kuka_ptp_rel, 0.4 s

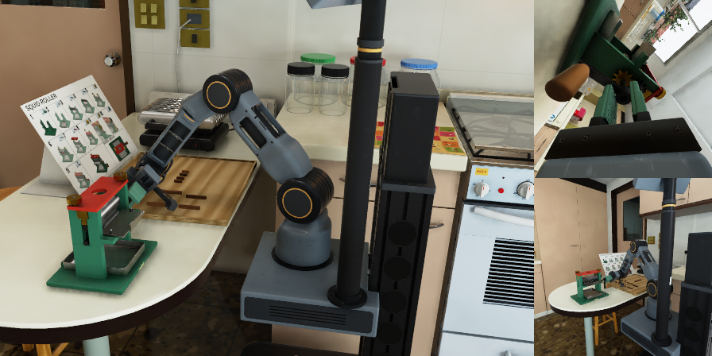R joints 15 36 105 72 98 -103, 485 70 859, -7 99 -8, -77 0 64, 23. Torso joints 320. Base. Camera -53 1248 1436, 15 -91 -38, -98 -18 2

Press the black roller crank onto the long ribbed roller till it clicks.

PTP_REL {A1 -0.31, A2 0.25, A3 -0.12, A4 0.17, A5 0.02, A6 -0.28}
GRIP(0.0)
